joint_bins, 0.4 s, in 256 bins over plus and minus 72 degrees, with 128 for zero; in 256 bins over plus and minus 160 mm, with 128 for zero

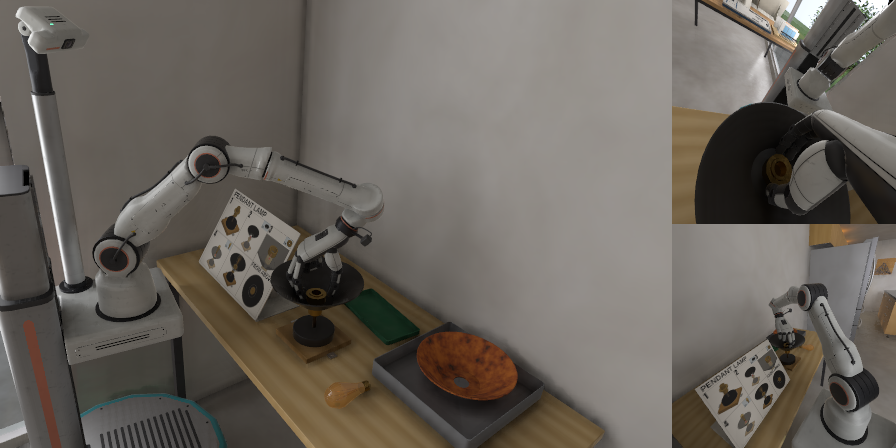R joints 27 36 72 -50 134 129, 517 -257 167, 5 -2 -100, -90 43 -5, 54, tips 23 28 177, 35 102 179, 9 103 178, -15 61 80, -31 59 72. Torso joints 458. Camera -58 -1252 905, 48 77 -42, 86 -50 8

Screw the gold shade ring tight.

116 115 148 112 100 89 126 127 124 127 128 134 127 128 133 127 128 126 135 128 126 133 128
